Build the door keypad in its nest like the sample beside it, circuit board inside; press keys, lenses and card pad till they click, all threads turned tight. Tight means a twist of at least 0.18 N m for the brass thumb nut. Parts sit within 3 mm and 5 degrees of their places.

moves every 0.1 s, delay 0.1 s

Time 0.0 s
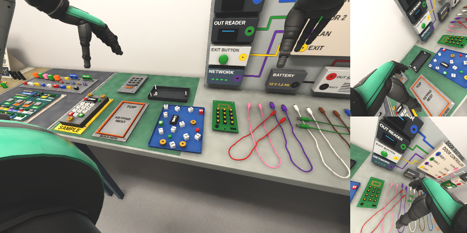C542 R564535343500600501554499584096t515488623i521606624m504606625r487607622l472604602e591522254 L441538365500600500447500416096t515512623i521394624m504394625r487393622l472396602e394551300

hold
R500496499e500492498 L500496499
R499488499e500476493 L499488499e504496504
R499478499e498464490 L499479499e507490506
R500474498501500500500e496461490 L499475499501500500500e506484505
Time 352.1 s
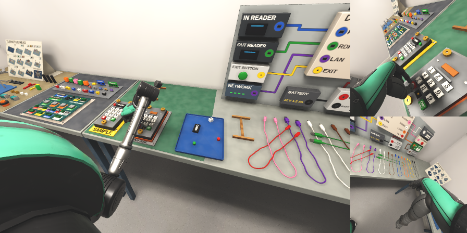C539 R619536232500600500579500561096t515488623i521606624m504606625r487607622l472604602e599540149 L451612375500600500592500460000t516461622i517445623m507456572r490459564l479461558e448602293

L499502500t499499501i500502501l500500501
L499502500t499497500i500505500e505501498
L500504500t500496500i500506500
L500505500t500496500i501506499
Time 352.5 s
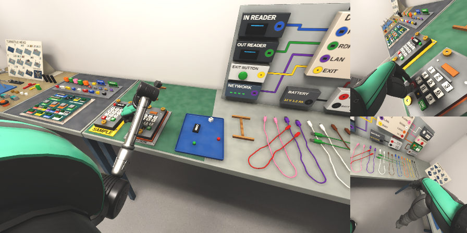C539 R619536232500600500579500561096t515488623i521606624m504606625r487607622l472604602e599540150 L451613375500600500592500460000t515463624i516444626m506457574r490460566l479461560e451603292

L500505500t500496500
L500504500t500496500
Lt501496498i501506498m500500499r500500499
Lt501492497i502512496m500500497r500500497l500500498
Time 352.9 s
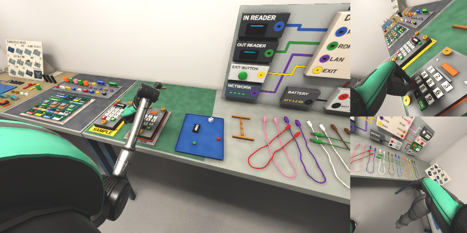C539 R619536232500600500579500561096t515488623i521606624m504606625r487607622l472604602e599540150 L451614375500600501592500460000t515459624i516447626m507457575r490460566l479461560e451603292

L500504500t502488495i503517494l501500497
Li503516494m500500497l501500498
L501501500t501495497i501508496m500500499
L501498500t500508500i499495499m500500502r500500502l500500502
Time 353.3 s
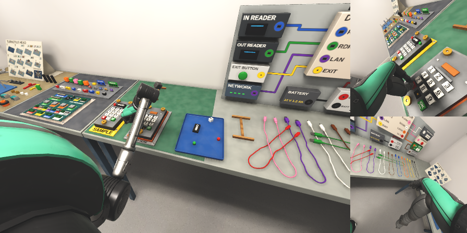C539 R619536232500600500579500561096t515488623i521606624m504606625r487607622l472604602e599540150 L451614375500600501592500460000t516458623i519448626m507456571r490460563l479461557e451603292

L501494500t499516501i498485500m500500503
L501489500t500516501i498484500
L506482501500504500500i498488500r500500501l500500501e506497506
L513478502500511500500t500504500i498495500
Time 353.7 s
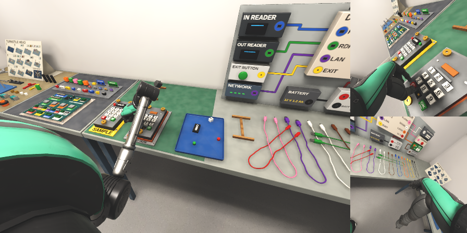C539 R619536232500600500579500561096t515488623i521606624m504606625r487607622l472604602e599540149 L451612375500600500592500460009t515471624i517436626m507456574r490460565l479461559e451603292

L528486504501522500500
L541497507501531500500
L547503508501536500500
L548503508501538500500
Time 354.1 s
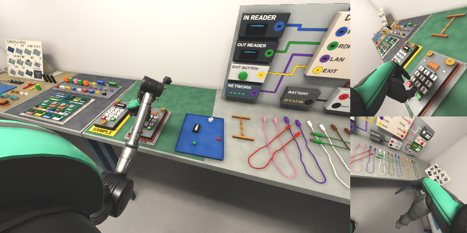C539 R619536232500600500579500561096t515488623i521606624m504606625r487607622l472604602e599540150 L462606377500600501576500435016t515475624i515431626m507456574r490460566l479461560e453602293

L549503507502539500500
L549503508502538500500
L548503508501538499500
L548503508501538499500
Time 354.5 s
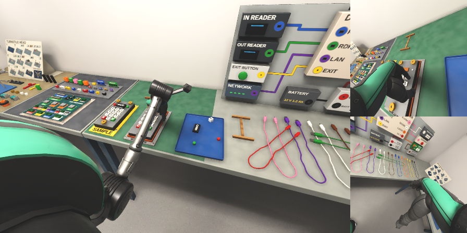C539 R619536232500600500579500561096t515488623i521606624m504606625r487607622l472604602e599540150 L483608381500600502531502405016t515475624i515431626m507456574r490460566l479461560e453602293

L548503508502538499500
L548503508502538499500
L548503508501538499500
L548503509501538499500
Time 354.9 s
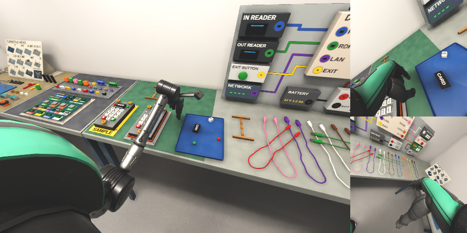C539 R619536232500600500579500561096t515488623i521606624m504606625r487607622l472604602e599540150 L503609384502600502476503403016t515475624i515431626m507456574r490460566l479461560e453600297

L548503509502538499500
L548503509502538499500
L547502510501537499500
L544502509501535499500
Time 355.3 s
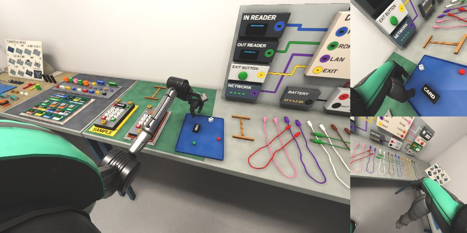C539 R619536232500600500579500561096t515488623i521606624m504606625r487607622l472604602e599540150 L521610387503600502433504426016t515475624i515431626m507456574r490460566l479461560e459592307

L536505507501529499500
L527509506501521499500
L514510503501512499500
L505509501
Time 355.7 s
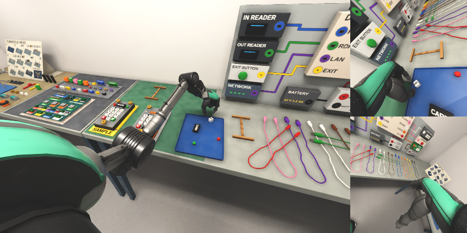C539 R619536232500600500579500561096t515488623i521606624m504606625r487607622l472604602e599540149 L539613391504600501406504467016t515475624i515431626m507456574r490460566l479461560e469581316

L501506500
L500504500
hold
hold
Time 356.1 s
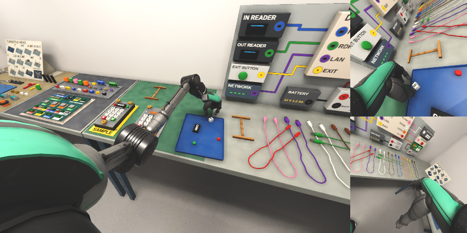C539 R619536232500600500579500561096t515488623i521606624m504606625r487607622l472604602e599540150 L541615391505600502405505471016t515475624i515431626m507456574r490460566l479461560e470580317

hold
L499506500500501500500
L499512499
L500515499
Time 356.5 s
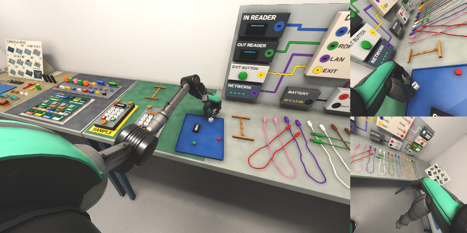C539 R619536232500600500579500561096t515488623i521606624m504606625r487607622l472604602e599540150 L541617391505600502404505471016t515475624i515431626m507456574r490460566l479461560e470580317

L500512499t500498500i500503500
L500507499t500492500i501509500
Lt500496500i500505500
Lt500495499i500506498m500500499r500500499l500500499
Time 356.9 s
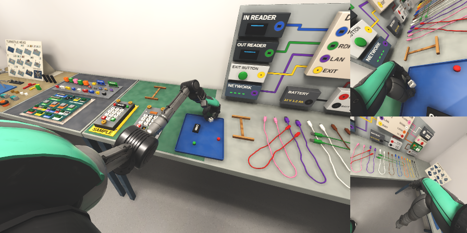C539 R619536232500600500579500561096t515488623i521606624m504606625r487607622l472604602e599540149 L541622391505600502404505472012t515472624i515434626m507456574r490460566l479461560e470581316

Lt501490498i501510497m500500497r500500497l500500497
L500500500t501486496i502514495l501500497
L500498500i502512496m500500497r500500497
L500486500t501487496m500500497r500500497l501499497
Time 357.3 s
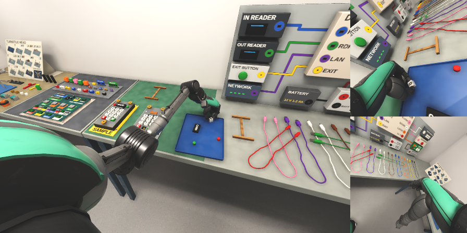C539 R619536232500600500579500561096t515488623i521606624m504606625r487607622l472604602e599540150 L541622391505600501404505472006t515468624i516439625m507456572r490460563l479461557e470581316

L498472499500499500500m500500497
L487463497501491499500m500500497r500500497
L474464493502480498500m500500497r500500497l500500498
L462477489502470498500
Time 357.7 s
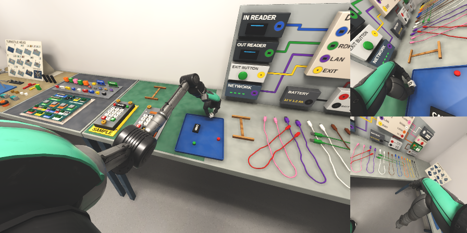C539 R619536232500600500579500561096t515488623i521606624m504606625r487607622l472604602e599540149 L539612390505600502406506467005t515468624i516439625m507456568r491460560l479460554e467582316

L455491488502464497500t502487496m500500497r500499498l500500498
L452499488502461497500e473532465
L452500488503460497500e480527464
L451500488503460498500m500499498r499499499l500499499e486522465
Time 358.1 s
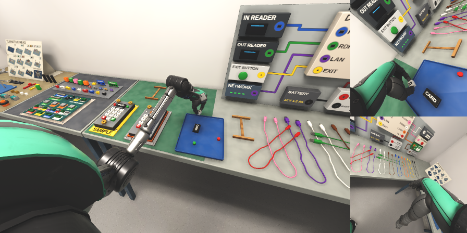C539 R619536232500600500579500561096t515488623i521606624m504606625r487607622l472604602e599540150 L521606386506599509433511426005t515468624i516439625m507456565r491459558l479460552e455595304

L451500489503461498500
L451501489502460497500
L451501489502460497500r500499499l500499499
L451501489503460498500e499508481
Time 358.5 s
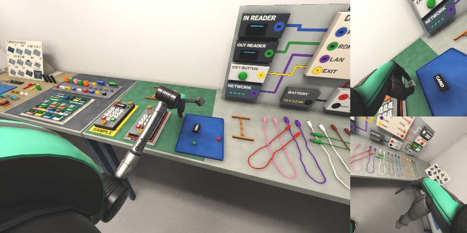C539 R619536232500600500579500561096t515488623i521606624m504606625r487607622l472604602e599540150 L500606382503599517485517403006t515468624i516439625m507455563r490459557l479459551e450604290

L451501490503460499500e493504490
L452501490502460498500e496502494
L452500490502460498500e503502495
L453500490503461498500e508502497
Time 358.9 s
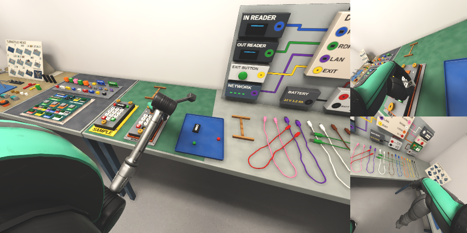C539 R619536232500600500579500561096t515488623i521606624m504606625r487607622l472604602e599540150 L479606377496598521541521411006t515468624i516439625m507455563r490458556l478458551e448606284

L457501491502464498500e508501499
L466503493501472499500
L477505496501481500500
L488509498500489500500
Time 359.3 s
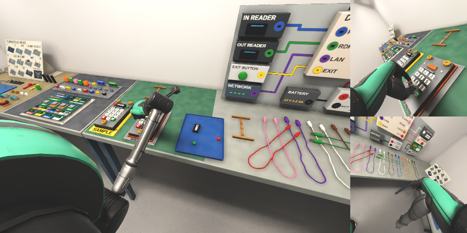C539 R619536232500600500579500561096t515488623i521606624m504606625r487607622l472604602e599540150 L462606373489597521579522442006t515468624i516439625m507455563r490458556l478458551e451606283

L495510499
L499511500
L500510500
L500507500
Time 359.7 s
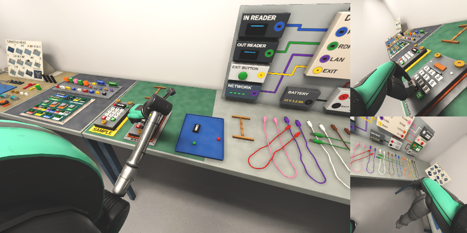C539 R619536232500600500579500561096t515488623i521606624m504606625r487607622l472604602e599540149 L458610372487597520584522450006t515468624i516439625m507455563r490458556l478458551e452607282

L500504500
L500502500
hold
hold
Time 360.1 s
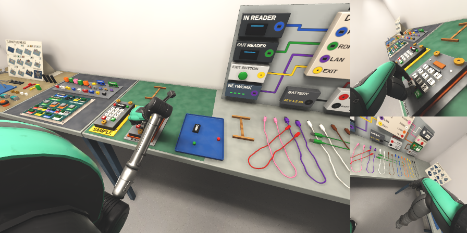C539 R619536232500600500579500561096t515488623i521606624m504606625r487607622l472604602e599540150 L458612372487597520584522450006t515468624i516439625m507455563r490458556l478458551e451607281

L500500500
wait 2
L499503500500491497500
L499505500499484495500
L500505500499487496500
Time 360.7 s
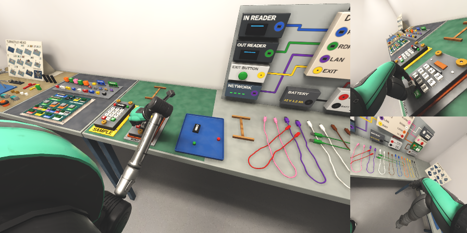C539 R619536232500600500579500561096t515488623i521606624m504606625r487607622l472604602e599540150 L458613372487597519586521454006t515468624i516439625m507455563r490458556l478458551e453607281

L500504499
L500503498
L501502497
L501502498498500500500
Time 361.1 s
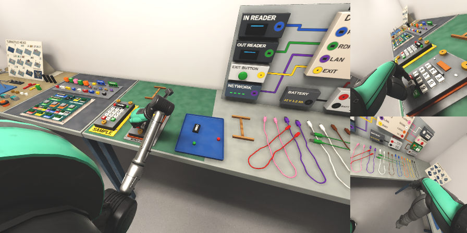C539 R619536232500600500579500561096t515488623i521606624m504606625r487607622l472604602e599540150 L458614372489598518592517464005t516466623i515438625m507455563r490458556l478458551e456607283

L501503500496501499500
L500503502493501497500
L498503504490500495500t500493498i501510497r500499500
L498502504490500495500t500498499i500504499
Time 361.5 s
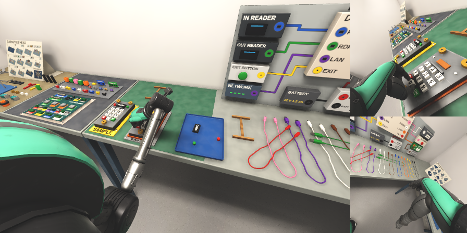C539 R619536232500600500579500561096t515488623i521606624m504606625r487607622l472604602e599540150 L458615372492599511592512463004t516465623i515437625m507455563r490458556l478458551e457606284

L498502504493501497500t501501500i500499500r500501500
L499502502496501499500t501501500r500501500
L499501501t501502500i500497500
L499499501i500497500
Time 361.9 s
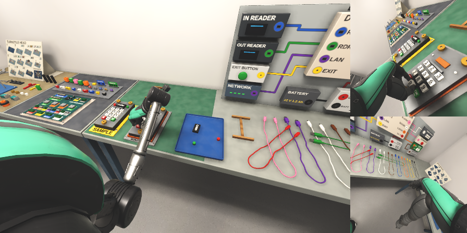C539 R619536232500600500579500561096t515488623i521606624m504606625r487607622l472604602e599540150 L458615373496600502593505462006t516467623i516437625m507455563r490458556l478458551e459604289

L499497501500500499500i500496500
L499495501499500497500t501502500i500496501
L500493501498500496500t499502501m499501511r500502510l501503509
L500494501t499496499i500505499m499501510r500501509l501502508
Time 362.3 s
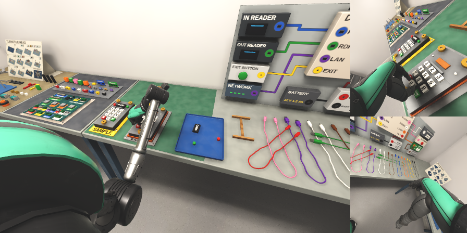C539 R619536232500600500579500561096t515488623i521606624m504606625r487607622l472604602e599540149 L458613373499600501593502462010t517469623i516433625m507455563r490458556l478458551e460604289

Lt498501501i499501500m499501509r500501508l500502507
Lt499498501i499503500
L500501500i500501501m500500502l500500501
Lt500497501i500503501
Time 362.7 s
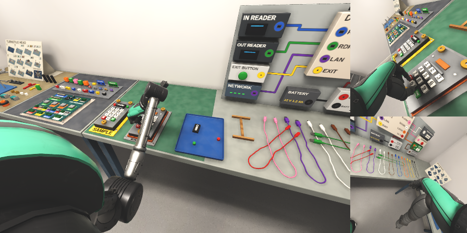C539 R619536232500600500579500561096t515488623i521606624m504606625r487607622l472604602e599540150 L458612373500600500593500462008t515469624i515435625m506457573r490460566l478461559e460603290

L500501500t500496500i500504500
L500503500t500495500i501506500
L500505500t500495500i501506500
L500505500t500498499i500503499
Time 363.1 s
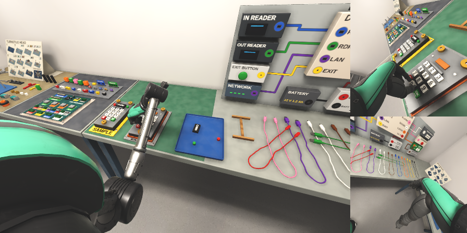C539 R619536232500600500579500561096t515488623i521606624m504606625r487607622l472604602e599540150 L458613373500600500593500462002t515465625i516439626m506457574r490460566l479461559e460603290

L500507500t501493497i501508497m500500498r500500499l500500499
L500508500i501507497m500500497r500500497l500500498
Ll500500497
Lm500500497r500500497
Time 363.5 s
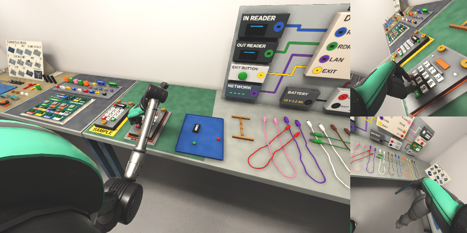C539 R619536232500600500579500561096t515488623i521606624m504606625r487607622l472604602e599540150 L458613373500600501593501462002t515465624i516440625m506456573r490460565l479461558e460604290

hold
L500505500t501495499i501505499m500500498l500499499
L500501500t500498500i500502500m500500501r500500501l500499500
L500497500t500501500i500499500l500500501
L500496500
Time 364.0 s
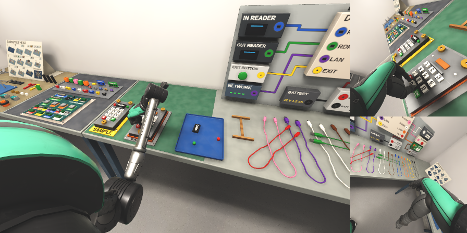C539 R619536232500600500579500561096t515488623i521606624m504606625r487607622l472604602e599540150 L458613373500600501593500462002t515465624i516440625m506456570r490460562l478460556e460603290

L500497500
Lt500502500m500500501r500500501l500500501e497499502
L500500500t500499500i500502500m500500503r500500503l501500503
Lt500497500i500504500
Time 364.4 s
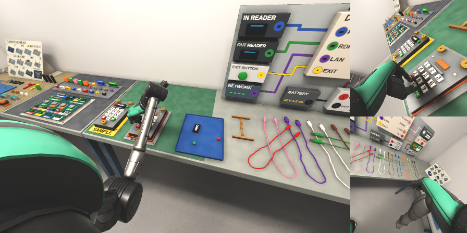C539 R619536232500600500579500561096t515488623i521606624m504606625r487607622l472604602e599540150 L458612373500600500593500462003t515466624i516439625m506456572r490460564l478461557e460603291

L500502500
Lt499497500i500504500
L500501500t500497500i501504500
L500502500t500497500i501504500
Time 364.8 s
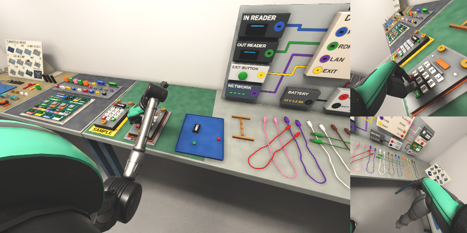C539 R619536232500600500579500561096t515488623i521606624m504606625r487607622l472604602e599540149 L458613373500600500593500462000t515463624i516444625m506456574r490460566l479461560e459603290

L500504500t500497500i501505500
L500505500t500497501i500504500
L500505500t500497501
Lt500498499i500504499
